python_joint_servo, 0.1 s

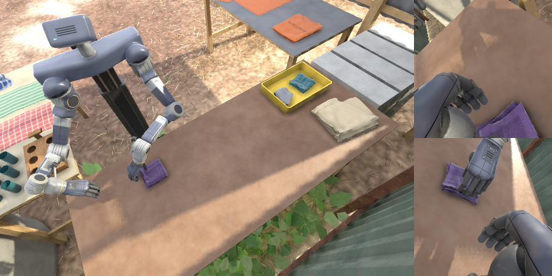R joints 55 51 -41 79 73 -105 -65, 483 -316 957, 0 0 -100, 32 95 0, 47, tips 15 16 124, 21 78 126, 3 78 126, -13 79 122, -28 80 110. L joints 6 52 -60 73 62 -77 -38, 466 -74 866, 0 13 -99, -1 99 13, 47, tips 15 -16 124, 21 -78 125, 4 -78 126, -13 -78 122, -27 -80 109. Torso joints 592. Base. Camera 1130 97 1959, -50 20 -84, 50 86 -9
right.servo_j([0.955, 0.895, -0.711, 1.379, 1.275, -1.840, -1.138])
right.gripper.move(0.047)
right.move_thumb(0.015, 0.016, 0.124)
right.move_index(0.021, 0.078, 0.126)
right.move_middle(0.003, 0.078, 0.126)
right.move_ring(-0.013, 0.079, 0.122)
right.move_little(-0.028, 0.080, 0.110)
left.servo_j([0.103, 0.899, -1.052, 1.266, 1.078, -1.340, -0.671])
left.gripper.move(0.047)
left.move_thumb(0.015, -0.016, 0.124)
left.move_index(0.021, -0.078, 0.125)
left.move_middle(0.004, -0.078, 0.126)
left.move_ring(-0.013, -0.078, 0.122)
left.move_little(-0.027, -0.080, 0.109)
torso.move(0.592)
base.move(0.000, 0.000, 0.000)

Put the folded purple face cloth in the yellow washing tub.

right.servo_j([0.957, 0.894, -0.710, 1.380, 1.273, -1.839, -1.134])
right.move_index(0.021, 0.077, 0.126)
right.move_middle(0.004, 0.078, 0.125)
left.servo_j([0.098, 0.886, -1.066, 1.240, 1.076, -1.309, -0.690])
left.move_thumb(0.015, -0.017, 0.124)
left.move_index(0.021, -0.077, 0.125)
left.move_little(-0.027, -0.079, 0.109)
